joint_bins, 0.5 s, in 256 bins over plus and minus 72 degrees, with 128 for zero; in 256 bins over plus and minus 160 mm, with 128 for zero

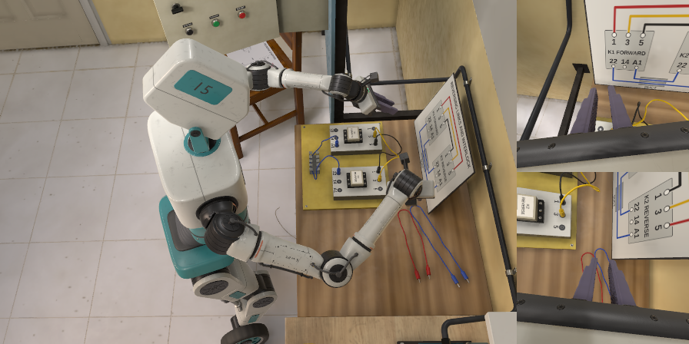R joints 61 31 -40 77 -121 90 -37, 635 -208 157, 32 25 -91, 88 -44 19, 21. L joints 64 21 -57 80 -149 72 43, 713 124 174, 70 -6 -71, -8 -100 0, 21. Torso joints 360. Base. Camera 68 -915 1708, 8 53 -84, 95 -31 -11

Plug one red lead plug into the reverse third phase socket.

144 125 86 104 110 152 103 43 128 128 128 128 128 128 128 41 128 128 128 128
